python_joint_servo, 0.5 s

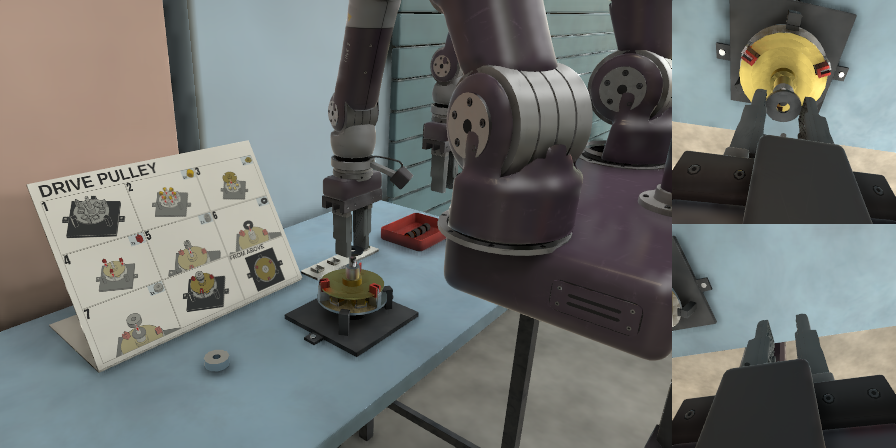R joints 3 10 37 109 1 25 -4, 374 -204 1036, 0 1 -100, 1 -100 -1, 25. L joints -23 27 32 100 1 22 23, 388 47 981, -1 0 -100, 0 -100 0, 35. Torso joints 827. Base. Camera -162 676 1344, 64 -68 -36, -73 -68 0
right.servo_j([0.051, 0.170, 0.640, 1.897, 0.014, 0.429, -0.075])
right.gripper.move(0.025)
left.servo_j([-0.407, 0.467, 0.556, 1.743, 0.009, 0.377, 0.402])
left.gripper.move(0.035)
torso.move(0.827)
base.move(0.000, 0.000, 0.000)

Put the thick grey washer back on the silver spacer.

left.servo_j([-0.407, 0.482, 0.561, 1.734, 0.011, 0.367, 0.399])
left.gripper.move(0.025)
